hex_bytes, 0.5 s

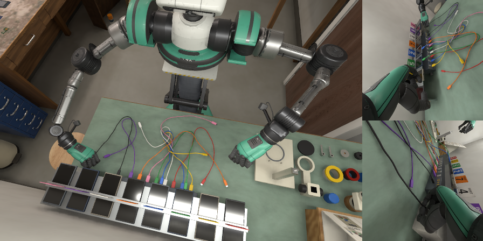R -434 879 172, -7 86 -51, 98 -3 -20, 0, tips 19 40 105, 19 57 105, 7 44 72, -10 40 64, -21 39 58. L 226 677 149, 8 93 -36, 97 0 23, 14, tips 17 -26 106, 17 -68 108, 6 -44 75, -10 -40 66, -21 -39 60. Base. Camera 909, 0 91 42, 100 0 0

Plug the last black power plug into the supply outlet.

81C8027F180480F7FEFFF8087FB8048057FD8008008017CE8017FF7DE8048087E1800800800800800800D808008008008008008008008008008008008008008008008047FF802
